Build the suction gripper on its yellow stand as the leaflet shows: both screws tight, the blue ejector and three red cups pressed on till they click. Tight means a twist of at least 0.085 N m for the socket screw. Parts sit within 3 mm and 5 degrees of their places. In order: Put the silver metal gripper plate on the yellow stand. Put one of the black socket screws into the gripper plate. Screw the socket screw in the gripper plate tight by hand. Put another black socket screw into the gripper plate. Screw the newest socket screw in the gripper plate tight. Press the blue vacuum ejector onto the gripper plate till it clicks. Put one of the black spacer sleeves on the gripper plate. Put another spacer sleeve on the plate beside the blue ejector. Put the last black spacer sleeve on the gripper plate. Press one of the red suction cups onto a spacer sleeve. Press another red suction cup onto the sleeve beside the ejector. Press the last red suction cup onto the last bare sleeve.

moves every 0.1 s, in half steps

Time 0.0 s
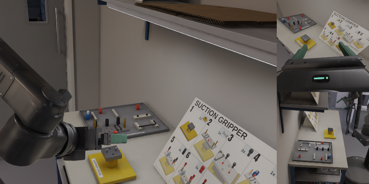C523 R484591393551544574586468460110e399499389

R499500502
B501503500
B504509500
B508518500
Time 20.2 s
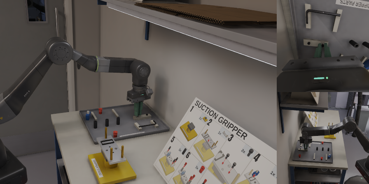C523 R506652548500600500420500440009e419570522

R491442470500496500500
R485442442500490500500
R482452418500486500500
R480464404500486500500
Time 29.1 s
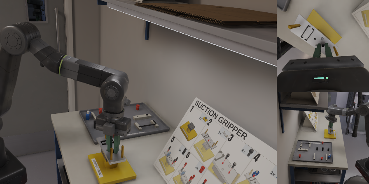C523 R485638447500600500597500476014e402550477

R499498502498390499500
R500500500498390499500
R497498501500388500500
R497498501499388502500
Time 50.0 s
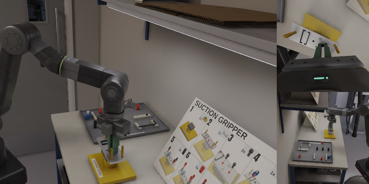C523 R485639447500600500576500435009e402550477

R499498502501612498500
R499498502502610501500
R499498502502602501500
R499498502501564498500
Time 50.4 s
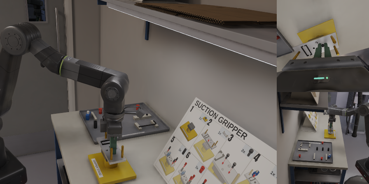C523 R485639447500600500510500400009e402550477

R499498502499524497500
hold
hold
R499498502500498500510
R499498502500498500505
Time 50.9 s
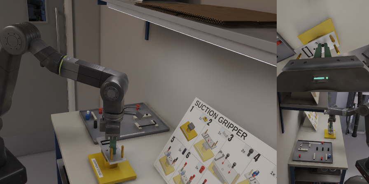C523 R485639447501600500505500400009e402550477

hold
hold
hold
hold
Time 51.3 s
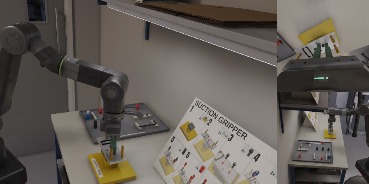C523 R485639447500600500506500400014e402550477

R498498499500494500500
R498498499500454500500
R497498501500412500500
R497498501500394500500
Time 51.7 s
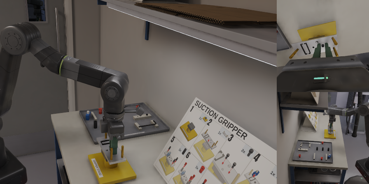C523 R485639447500600500539500408014e402550477

R497498501500390500500
R498500499498388499500
R497500501498388499500
R497498501500390500500
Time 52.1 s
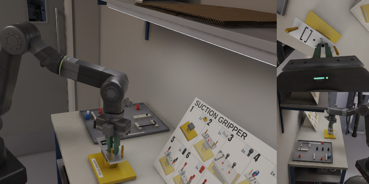C523 R485639447501600500595499467014e402550477

R497498501500390500500
R498498499500390500500
R499498502500390500500
R499498502497390501500
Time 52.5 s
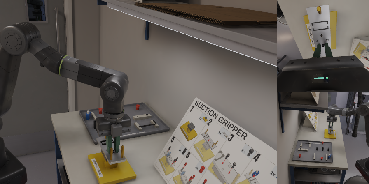C523 R485639447501600501588499548014e402550477

R497498501498388499500
R497498501500388500500
R498500499500390500500
R497500501500390500500
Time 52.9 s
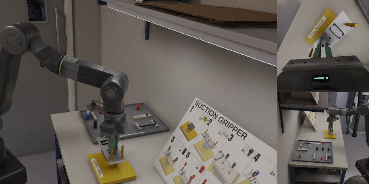C523 R485639447501600500523500597014e402550477

R497498501498390499500
R497498501498390499500
R499498502497390501500
R500498500499390502500
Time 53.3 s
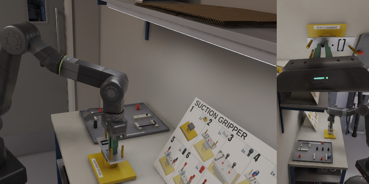C523 R485639447501600500452500588014e402550477

R497498501500388500500
R497500501500388500500
R497498501498390499500
R498498499500390500500
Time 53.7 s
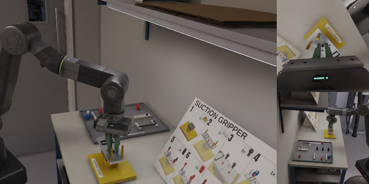C523 R485639447500600500401500513014e402550477

R498498499500390500500
R497500501500390500500
R497498501498390499500
R499498502498390499500
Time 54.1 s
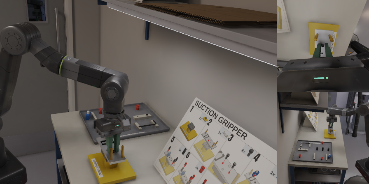C523 R485639447500600500424500435014e402550477

R499498502500396500500
R497498501500434500500
hold
hold
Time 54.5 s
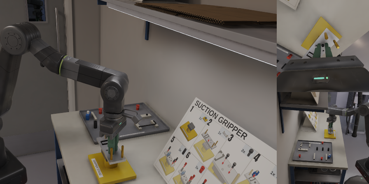C523 R485639447500600500464500407014e402550477

R500500500500500500486
hold
hold
R497498501
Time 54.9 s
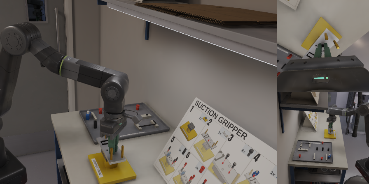C523 R485639447500600500464500407008e402550477

R497498501500508500500
R497498501500546500500
R497498501501586498500
R497498501501604498500
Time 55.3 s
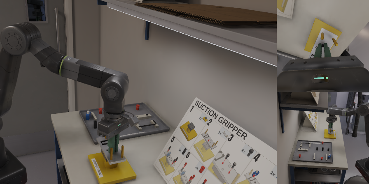C523 R485639447501600500435500424008e402550477

R497498501500608500500
R497498501502608501500
R497498501502608501500
R497498501500608500500
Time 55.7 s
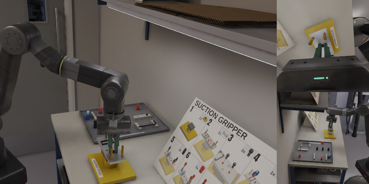C523 R485639447500600500400500495008e402550477

R497498501500608500500
R497498501500608500500
R497498501500610500500
R497498501501610498500
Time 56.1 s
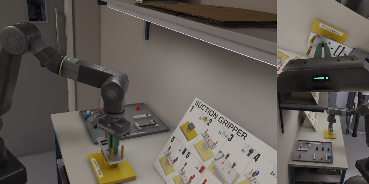C523 R485639447500600500428500570008e402550477

R497498501501608498500
R497498501502608501500
R497498501502610501500
R497498501500610500500
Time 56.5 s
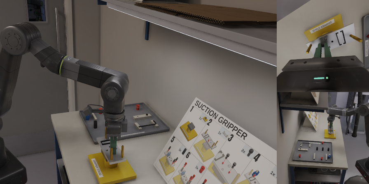C523 R485639447500600500502500600009e402550477

R497498501500608500500
R497498501501608498500
R498498499501610498500
R498498499500610500500
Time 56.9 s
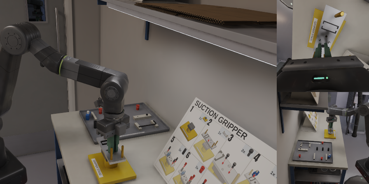C523 R485639447501600500574500567009e402550477

R498498499500610500500
R497498501500608500500
R497498501501600498500
R497498501500564500500
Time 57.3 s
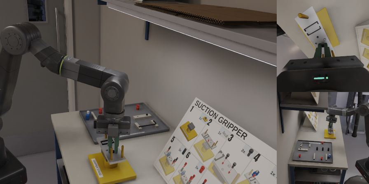C523 R485639447500600500600500503008e402550477

R497498501500524500500
hold
hold
R497498501500500500510
R497498501500500500505
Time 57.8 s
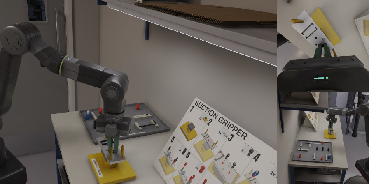C523 R485639447500600500599500484009e402550477

hold
hold
R498498499
hold
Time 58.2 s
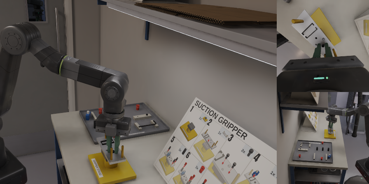C523 R485639447500600500599500484014e402550477

hold
hold
R499476502
R500456509500494500510
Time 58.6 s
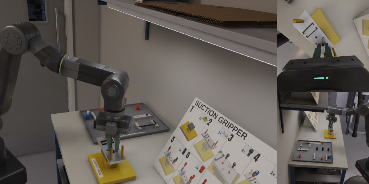C523 R485635447500600500599500484014e401550477

R508454540500476500500
R520468574500458500500
R527484595500446500500
R528498602500438500500
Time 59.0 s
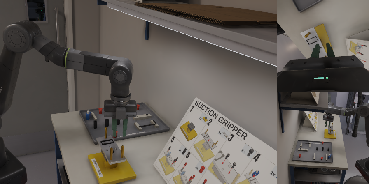C523 R490630464500600500598500518024e401549482

R528504605500436500500
R528504605500438500500
R528506605501438498500
R528506605501438498500
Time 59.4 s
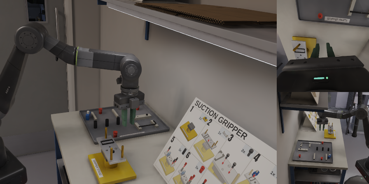C523 R497631487501600500579500561024e405552491

R528508605500438500500
R529510603500438500500
R529512603502438501500
R528512605502438501500
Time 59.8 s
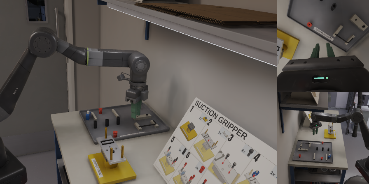C523 R504634510500600500542500591024e412557501

R528514605501438498500
R528514602501438498500
R528514602501440498500
R529516601500440500500
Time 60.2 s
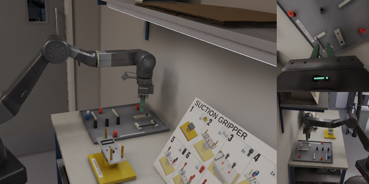C523 R511638532500600500496500600024e419566513

R525516594500444500500
R523518585501450498500
R517518570501458498500
R514522555500466500500
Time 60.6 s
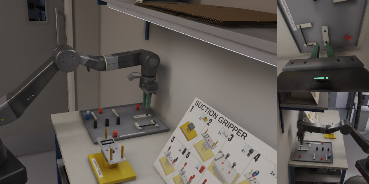C523 R516642550500600500461500592024e426578523

R507530533502480501500
R502536517503490499500
R499522506
hold
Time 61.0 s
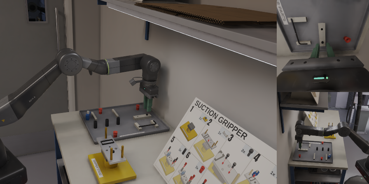C523 R517648553500600501455499589024e428583526

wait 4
R496498498
hold
hold
hold
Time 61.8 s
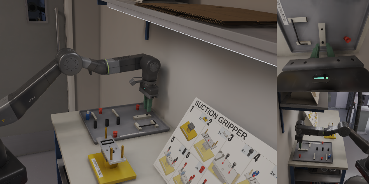C523 R517648553500600501455499589024e428582526

R496514498
R497528496497500501500
R499530497
R497524501
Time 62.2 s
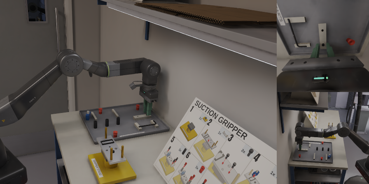C523 R517654553500600500455500589024e429584526

R496512500
hold
hold
R500498500501500498476
hold
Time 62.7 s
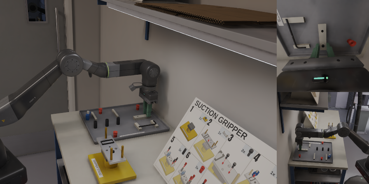C523 R517655553500600500455500589024e429584526

hold
R496496500
hold
hold
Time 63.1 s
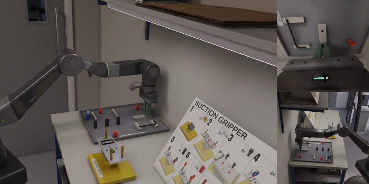C523 R517655553500600500455500589008e429583526

hold
hold
R498476499
R496454495500496500500
R486442470500480500500
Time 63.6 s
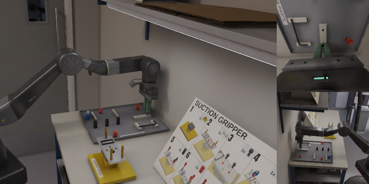C523 R517648552500600500452500588008e428582526

R476442442500462500500
R470450419500446500500
R465462407500438500500
R462470404499434502500
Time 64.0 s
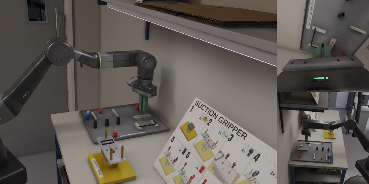C523 R510639534500600501421500561008e421569516

R462470404497432501500
R463472402498432499500
R462472401498432499500
R462474401500432500500
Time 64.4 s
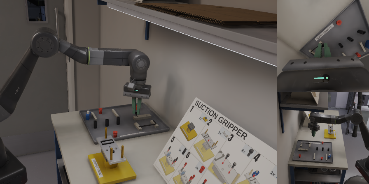C523 R502633512500600500401500513008e412558505

R462476404500432500500
R463478402497432501500
R462478401497432501500
R462478401500432500500
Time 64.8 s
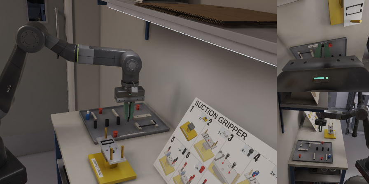C523 R494629491500600500407500463008e405552495

R461480403500432500500
R462482404498432499500
R464484405498434499500
R466486410498438499500
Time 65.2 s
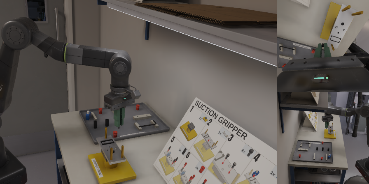C523 R487626470501600500436501423008e398547486

R469488421498444499500
R473496434499454502500
R479504449499464502500
R487520468500476500500
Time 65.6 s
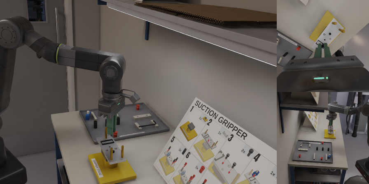C523 R482626456500600500464500407008e395546481

R492530485498488499500
R496522495
hold
hold
hold
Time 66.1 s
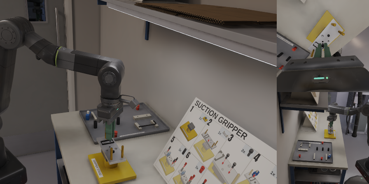C523 R481630455500600500467500406008e395546481

R499510502
R499522502
R497524501502500501500
R497520501
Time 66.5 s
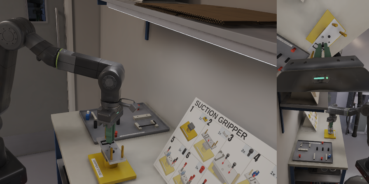C523 R481633455500600500467500406008e396547480

R497514501
R499510502
hold
R497500501
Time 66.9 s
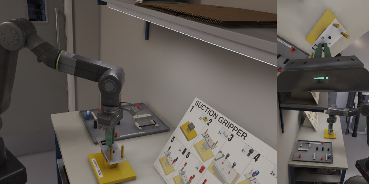C523 R481636455500600500467500406008e397547480

hold
hold
R498506499
R498512499500508500500
R497510501500546500500
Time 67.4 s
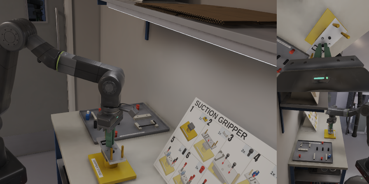C523 R481637455500600500466500406008e398548480

R497502501500588500500
R498500499500606500500
R497500501500610500500
R497500501500610500500
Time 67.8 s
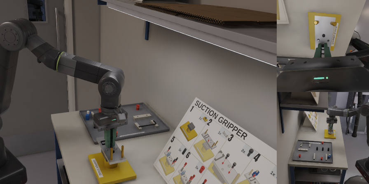C523 R481638455500600501411500454008e398547480

R497498501500610500500
R498498499500610500500
R500498500500610500500
R500498500499610502500
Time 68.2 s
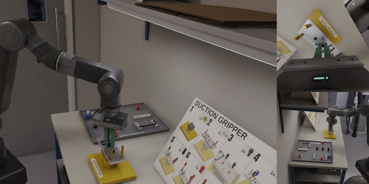C523 R481638455500600501406500535008e397547480

R500498500500610500500
R500498500500610500500
R500498500500610500500
R500498500500610500500
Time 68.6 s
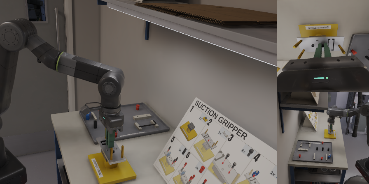C523 R481638455500600501463499593008e398548480

R500498500500610500500
R500498500500610500500
R500498500498612499500
R500498500498612499500
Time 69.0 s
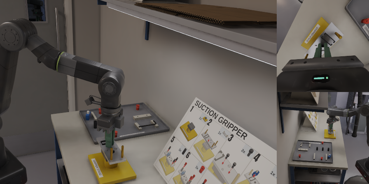C523 R481638456499600501544500590008e398548480

R500498500498610499500
R501498498501610498500
R501498498501610498500
R499498497498610499500
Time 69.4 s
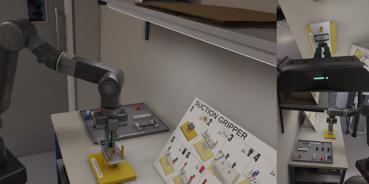C523 R481638456500600501596500528008e398548480

R499498497498610499500
R498498499500610500500
R498496499500610500500
R498496499500610500500
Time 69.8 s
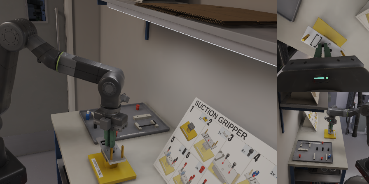C523 R481638456500600501585501448008e398548480

R498496499498610499500
R498496499500610500500
R498494499500604500500
R498494499499564502500
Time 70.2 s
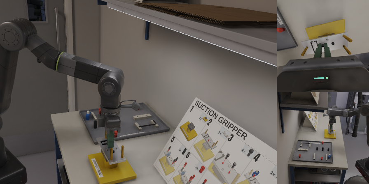C523 R481638455500600501529501404008e398547480

R498494499500522500500
R498494499498504499500
hold
hold
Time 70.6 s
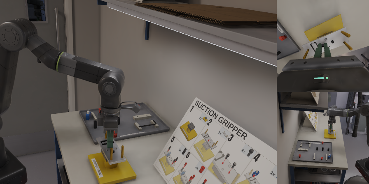C523 R481638455500600500510500401008e398548480

R498494499500500500510
R498494499500500500505
hold
hold
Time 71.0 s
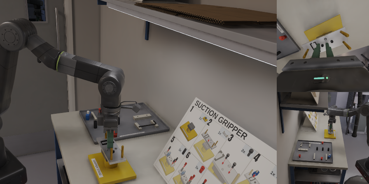C523 R481637455500600500510500401018e398547480

hold
hold
R497500501500492500500
R497500501500452500500
